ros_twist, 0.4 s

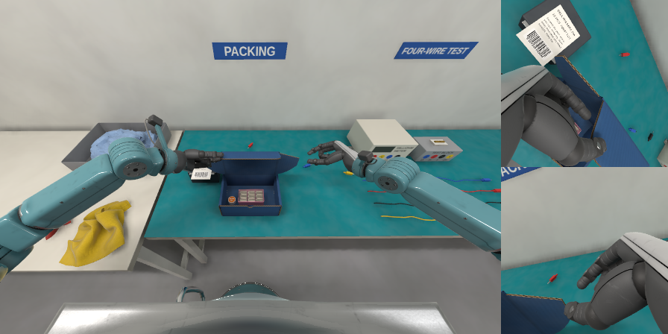R 516 -205 205, 22 82 -53, 97 -25 0, 11, tips 15 28 124, 15 65 125, 7 43 75. L 480 99 240, 30 -94 -18, -40 -29 87, 16, tips 15 -24 124, 15 -69 125, 7 -42 72. Base. Head 0 50. Camera 133 0 615, 64 0 -77, 0 -100 0

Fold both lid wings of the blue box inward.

right_twist: {linear: {x: 0.000, y: 0.000, z: 0.000}, angular: {x: 0.00, y: 0.00, z: 0.00}}
right_gripper: {position: 0.011}
right_thumb: {thumb_x: 0.000, thumb_y: 0.000, thumb_z: 0.000}
right_index: {index_x: 0.000, index_y: 0.000, index_z: 0.000}
right_middle: {middle_x: 0.000, middle_y: 0.000, middle_z: 0.000}
left_twist: {linear: {x: 0.028, y: 0.096, z: -0.022}, angular: {x: 0.44, y: -0.53, z: -0.31}}
left_gripper: {position: 0.017}
left_thumb: {thumb_x: 0.000, thumb_y: 0.000, thumb_z: 0.000}
left_index: {index_x: 0.000, index_y: 0.000, index_z: 0.000}
left_middle: {middle_x: 0.000, middle_y: -0.002, middle_z: 0.002}
cmd_vel: {linear: {x: 0.000, y: 0.000}, angular: {z: 0.000}}
head: {pan: 0.00, tilt: 0.00}
